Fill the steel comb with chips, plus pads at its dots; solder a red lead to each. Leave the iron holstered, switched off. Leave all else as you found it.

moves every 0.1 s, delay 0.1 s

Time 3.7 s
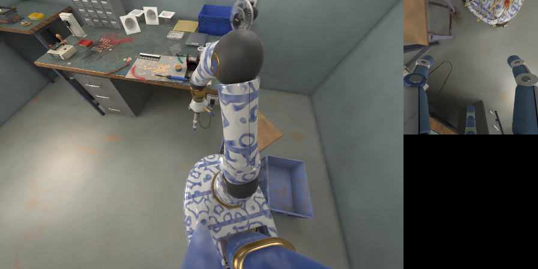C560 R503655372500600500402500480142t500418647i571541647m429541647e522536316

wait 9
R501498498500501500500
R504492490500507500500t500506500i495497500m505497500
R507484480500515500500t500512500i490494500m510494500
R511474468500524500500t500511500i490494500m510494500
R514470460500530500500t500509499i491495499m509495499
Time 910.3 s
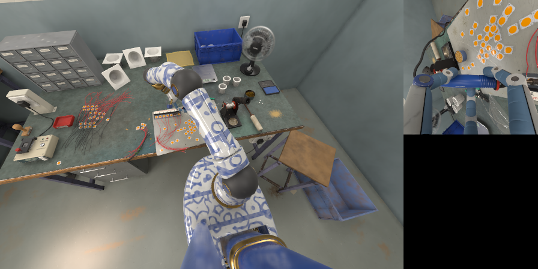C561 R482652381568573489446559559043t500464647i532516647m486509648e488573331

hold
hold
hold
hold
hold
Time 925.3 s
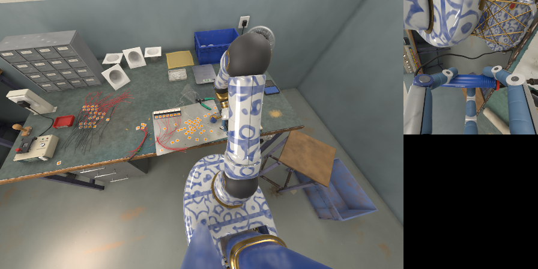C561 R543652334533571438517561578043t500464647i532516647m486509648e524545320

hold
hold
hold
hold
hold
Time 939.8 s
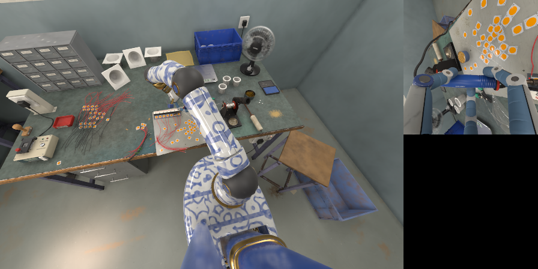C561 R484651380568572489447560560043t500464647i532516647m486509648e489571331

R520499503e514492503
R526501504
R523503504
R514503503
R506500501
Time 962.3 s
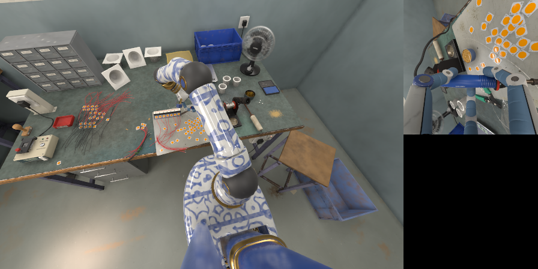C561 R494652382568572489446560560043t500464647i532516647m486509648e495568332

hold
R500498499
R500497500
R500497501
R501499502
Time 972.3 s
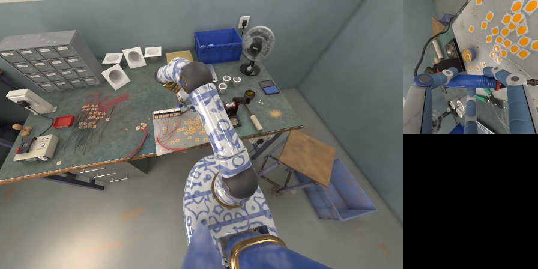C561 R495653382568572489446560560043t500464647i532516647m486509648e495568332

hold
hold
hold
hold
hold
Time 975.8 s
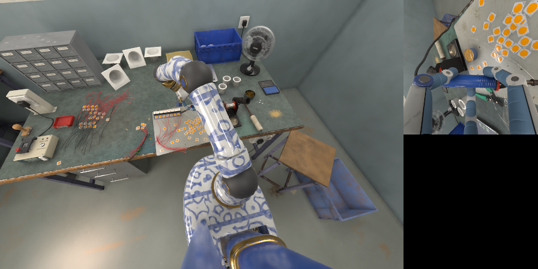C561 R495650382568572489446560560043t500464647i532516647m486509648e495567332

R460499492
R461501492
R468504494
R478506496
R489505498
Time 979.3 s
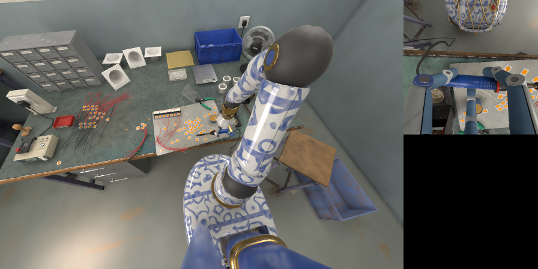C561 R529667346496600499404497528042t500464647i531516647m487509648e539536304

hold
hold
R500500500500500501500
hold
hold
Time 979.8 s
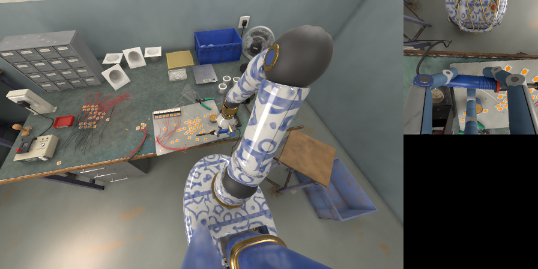C561 R529667346496600499404496528042t500464647i531516647m487509648e539536304

hold
hold
hold
hold
hold
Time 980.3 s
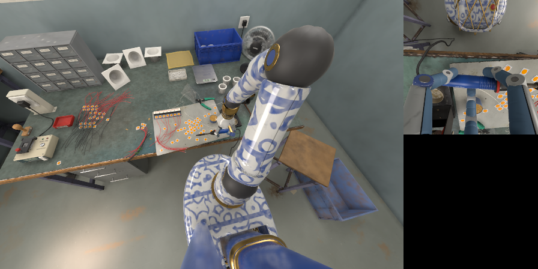C561 R529667346495600499404496528042t500464647i531516647m487509648e540536304

hold
hold
hold
hold
hold
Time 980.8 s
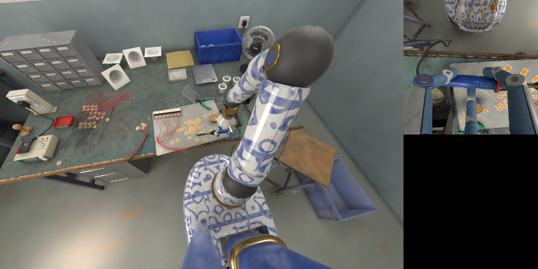C561 R529667346495600499404496528042t500464647i531516647m487509648e540536304

hold
hold
hold
hold
hold
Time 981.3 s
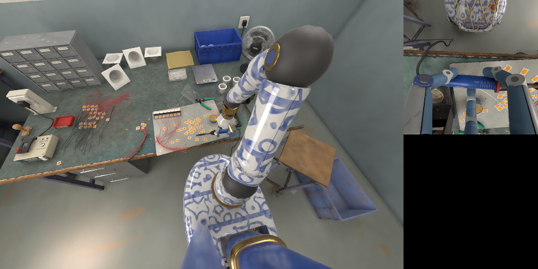C561 R529667346495600499404496528042t500464647i531516647m487509648e540536304

hold
hold
hold
hold
hold
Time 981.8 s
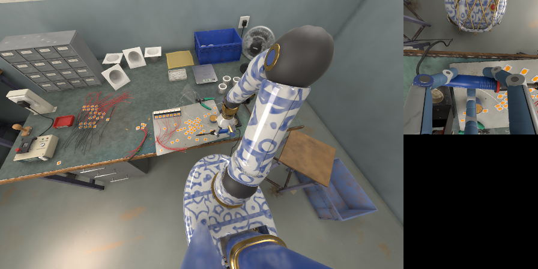C561 R529667346495600499404496528042t500464647i531516647m487509648e540536304

R500504500
R500509500
R500511500
R500511500
R500508500
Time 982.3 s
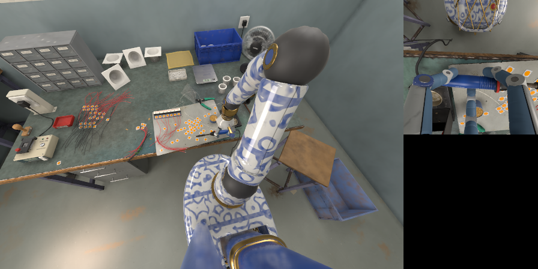C561 R529670346495600499404496528042t500464647i531516647m487509648e540537307

R500506500
R500505500
R500506500
R500506500
R500505499
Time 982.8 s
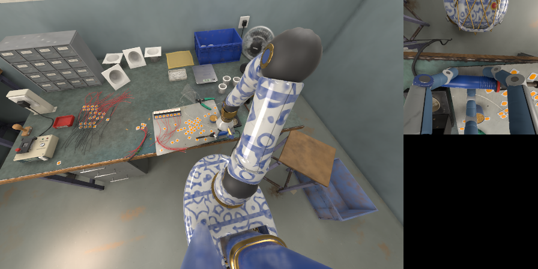C561 R529673346495600499404496528042t500464647i531516647m487509648e540539310

hold
hold
hold
hold
hold
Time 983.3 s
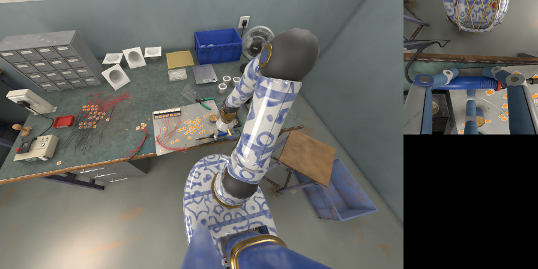C561 R529675346495600499404496528041t500465647i531516647m487508647e540540311

R500500500
hold
hold
hold
hold
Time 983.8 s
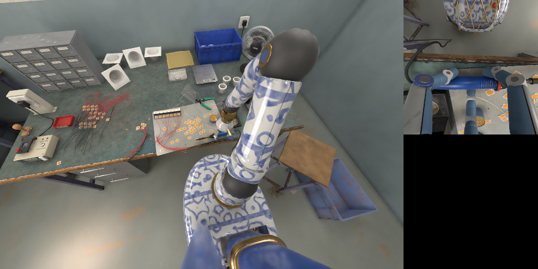C561 R529675346495600499404496528041t500465647i531516647m487508647e540540311

hold
hold
hold
hold
hold
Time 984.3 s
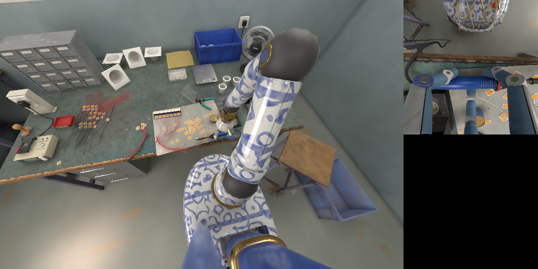C561 R529675346495600499404496528041t500465647i531516647m487508647e540540311

hold
R500500500
R500501500
R500502500
hold
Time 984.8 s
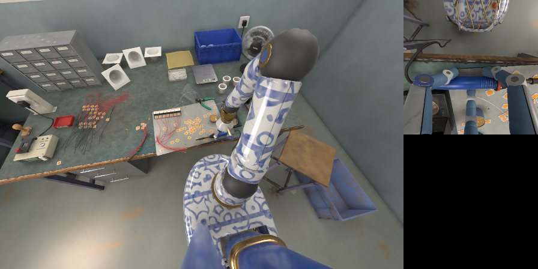C561 R529675346495600499404496528041t500465647i531516647m487508647e540540312

hold
hold
hold
Rm492505499
hold
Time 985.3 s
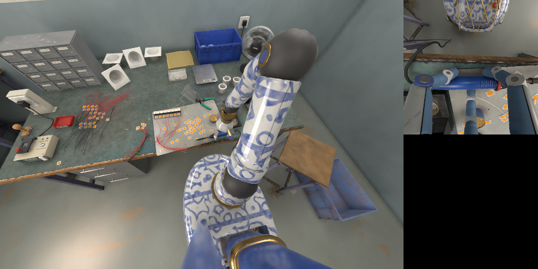C561 R529676346496600499404496528041t500465647i531516647m487508647e540540312

Rm492505499
Rm491505498
Rm488506500
Rm491505501
Rm496502502
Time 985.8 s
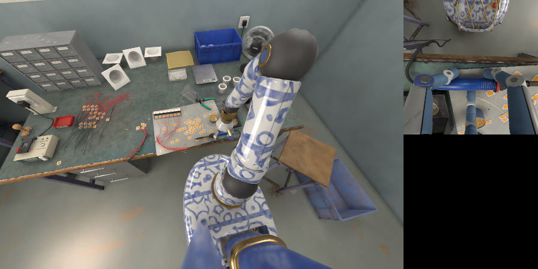C561 R529676346495600499404496528049t500466647i529518646m475516645e540540312

hold
hold
R501495499m501500500
R501488498
R502478498
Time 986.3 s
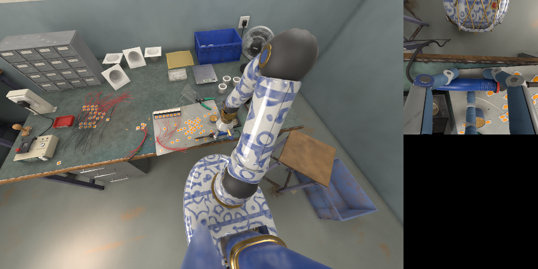C561 R529675346495600499404496528052t500466647i529518646m471518647e540540311

R502473499500500500500m500499500
R501480500
R500492500
hold
hold
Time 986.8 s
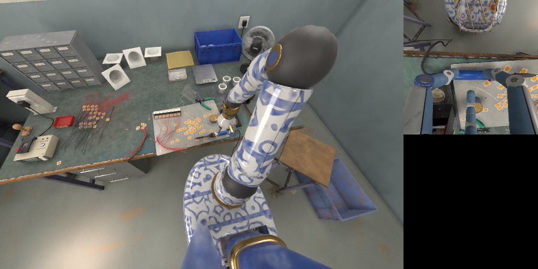C561 R530666346495600499404496528052t500466647i529518646m471517647e540535302

hold
R492490503501495498500
R483480506501487496500
R470475510502475497500
R460478514501465498500
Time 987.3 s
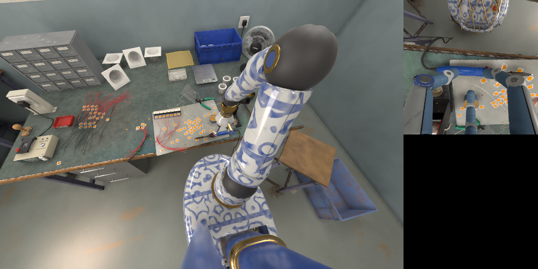C561 R526662347498600500402498520052t500466647i529518646m471517647e537534300

R457484516500460499500
R457489515500458500500e500506514
R460493515500457501500
R462495514500459501500
R468498511500465501500
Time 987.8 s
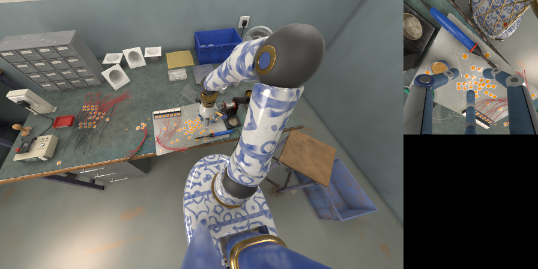C561 R506654354500600500412500452052t500466647i529518646m471517647e535535303

R477499508501474500500
R488499504501486500500
hold
R499500500
R500500500500500501500
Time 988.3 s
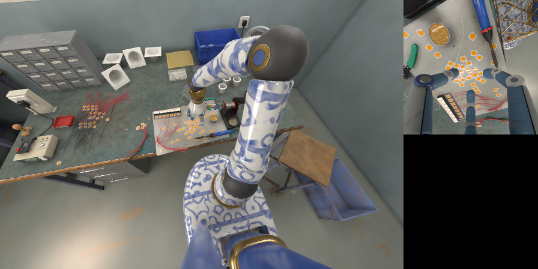C561 R496653358500600500438500422052t500466647i529518646m471517647e534538309

hold
hold
hold
Rt500493502i506503502m494503501
Rt500477504i519511504m481511503
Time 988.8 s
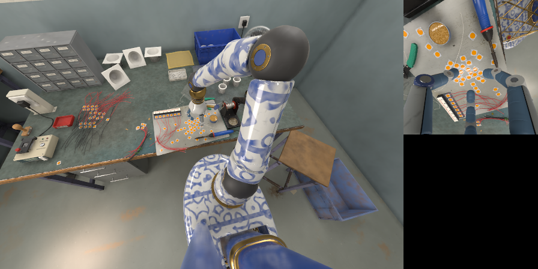C561 R496653358500600500438500422052t500466647i529518646m471517647e534538309

Rt500463502i533518502m467519502
Rt500465498i535519498m466520498
Rt500475496i525513496m476514496
Rt500487497
hold
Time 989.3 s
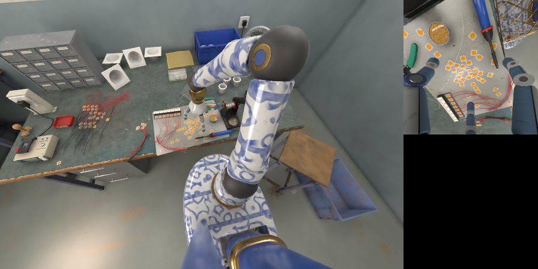C561 R496653358500600500438500422131t500427649i564537649m436537649e534538309

hold
Rt500501500i500500499
R496500502500496500500t500513500i495497500m505497500
R491501503500491500500i490494500m510494500
R485501505500486500500t500510500i490494500m509494500
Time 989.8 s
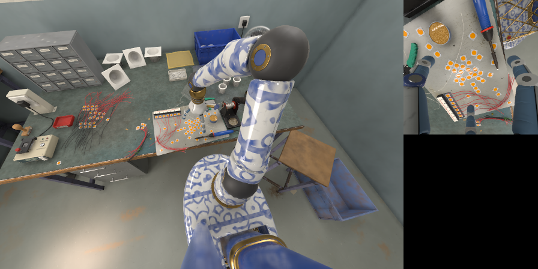C561 R495653358500600500438500422142t500419647i570541647m429541647e534538310

R482501507500483500500t500506499i491495499m509495499
R480502507500482500500t500505499i491495499m509495499
R479503507500481500500t500504500i490494500m509495500
R479504507500481500500t500505500i489494500m510494500
R479504508500481500500t500507500i489494500m511494500
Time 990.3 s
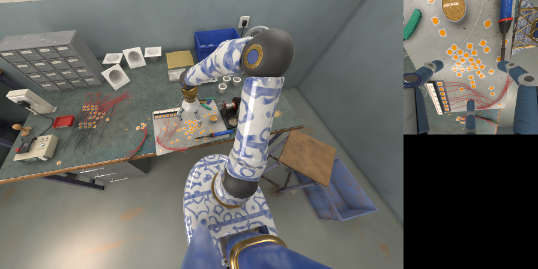C561 R486654361500600500465500406109t500436646i553531646m446531647e532543317

R479504508501482500500t500508500i489494500m510494500
R479504507501482500500t500508500i489494497m510494498
R479505507500482500500t500508500i490494493m510494494
R479506508500483501500t500508500i490494489m510494491
R479506508500483501500t500508500i489494489m511494488
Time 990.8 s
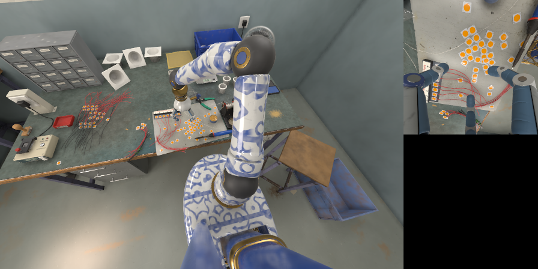C561 R476656365501600500495500400080t500446647i538522645m460523646e528549325

R479505507501483500500t500511495i490494493m510494492
R478506507501484500500t500512490i490494497m510495495
R479507508501485500500t500511488i491495499m509495498
R480507508500485501500t500512491i490494500m510494500
R480508507500485501500t500509495i495497500m509495500
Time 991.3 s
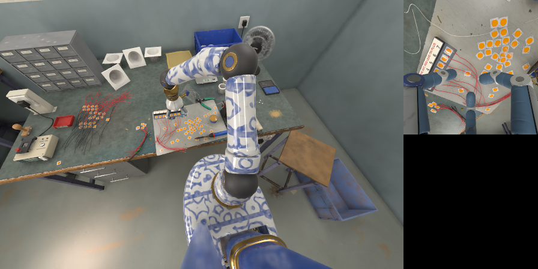C561 R464660370501600500527500404041t500465637i521512633m478513633e523557332

R480509507500486500500t500507498i495497500m504497500
R480510507501487500500t500505500m503498500
R481510507501487500500t500505500m502499500
R481510507500488501500t500507500
R481511507500488501500t500506500
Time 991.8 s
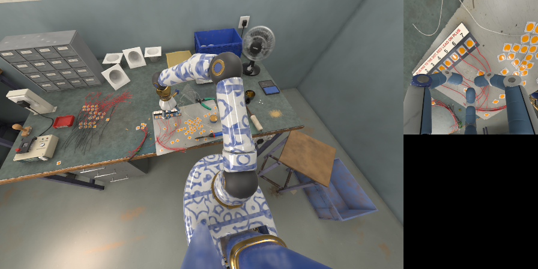C561 R454665374501600500551500414021t500476633i513508633m486508633e516566338

R482512506501489500500t500506500
R484510505501491500500t500500499i499499499m501499499
R489507504500494500500t500502498i495497497m505497497
R495504502500497501500t500502500i500500499m500500499
Rt500503499i498499498m502499498
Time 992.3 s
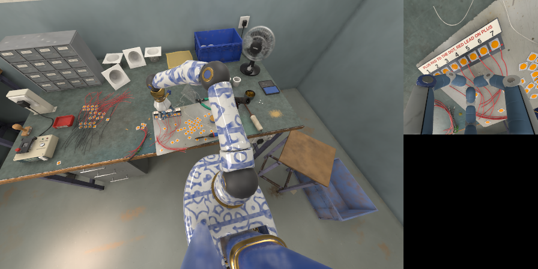C561 R445670377501600500565499424014t500482632i512507632m488507632e510574342

Rt500502501i502501501m498501501
R500499500
Rt500500501i502501502
Rm499501501
hold
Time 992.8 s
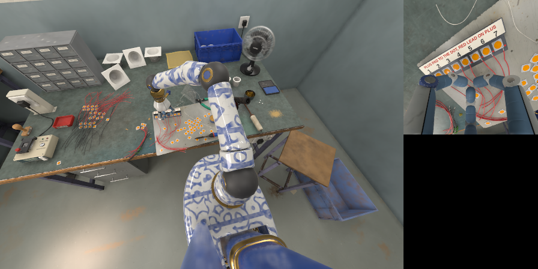C561 R445671377500600500566500425012t500485632i512507632m488507632e510574342

hold
hold
hold
hold
hold
